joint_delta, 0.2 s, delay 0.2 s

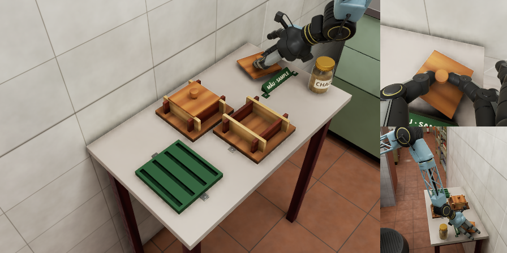R joints 46 60 -5 100 115 37 -61, 676 -512 42, 70 -5 -71, -8 -100 0, 18, tips 0 -26 175, 30 102 173, 0 16 176, -30 102 173. Torso joints 541. Camera 380 439 766, 35 -59 -73, -87 -49 -3

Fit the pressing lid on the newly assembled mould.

R489423499577484503499485t500522491i500493503m500468484r500494503
